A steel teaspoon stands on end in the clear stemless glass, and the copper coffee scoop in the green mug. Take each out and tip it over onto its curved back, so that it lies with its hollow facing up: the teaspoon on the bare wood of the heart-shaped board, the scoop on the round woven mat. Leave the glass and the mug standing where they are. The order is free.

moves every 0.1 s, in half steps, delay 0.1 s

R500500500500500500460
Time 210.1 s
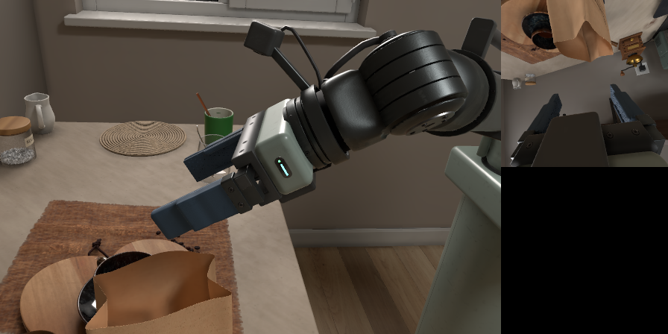C528 R485554341418556511487499401094e549528352

R501502511496502500460
R500504527487508500460
R500510558473516500500
R500516591460526500460
R503520615449534501460
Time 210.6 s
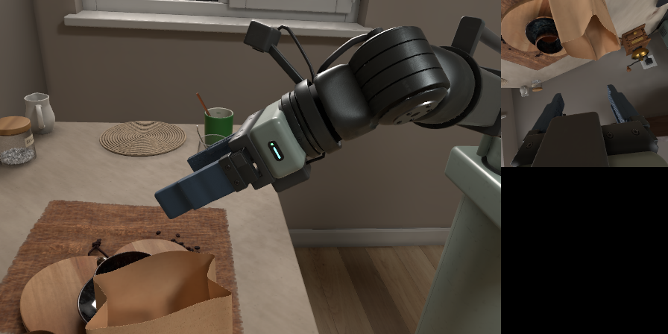C528 R485555349418557509478485404079e549529358

R503520623445536498461
R502520626444538499500
R501522629444540499500
R503522628445540498500
R502520626447540497500
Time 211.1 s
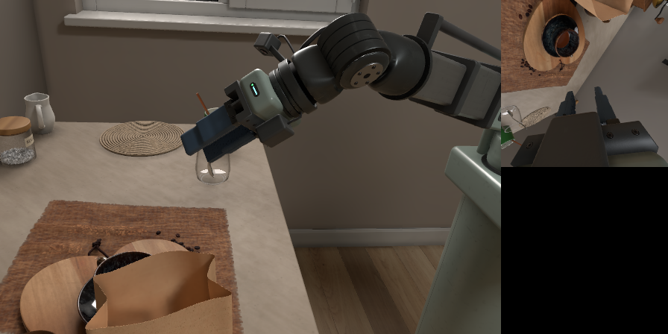C528 R486561382422562506449443435035e550532389

R503520628445542496500
R502520626446542495500
R504520630446544495500
R502520626449544496500
R503520623449544496500
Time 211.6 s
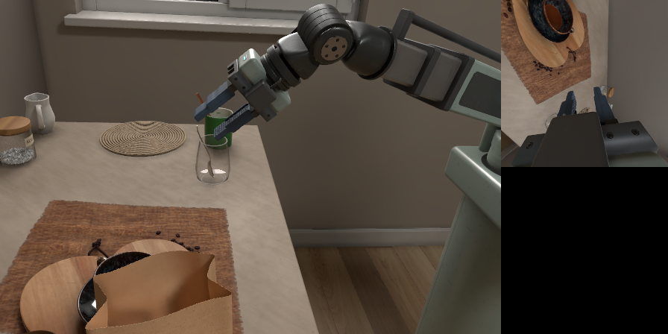C528 R486566416426568503432427493035e550535421

R504520625450544493500
R503520628450544493500
R501520629450546493500
R503520623452546493500
R502520626452548493500
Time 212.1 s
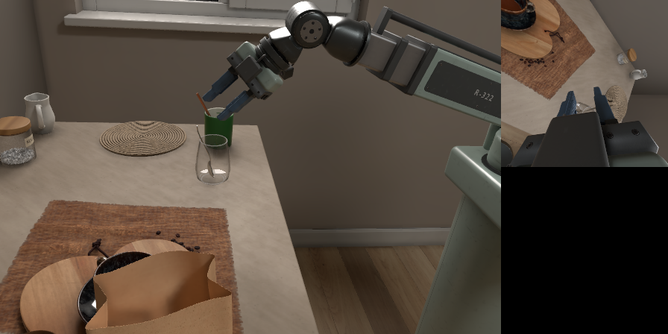C528 R487572450431572499439442553035e550537451

R502522626454548492500
R503522628454548492500
R503522628455546491500
R501522624458544492500
R499522625465540493500
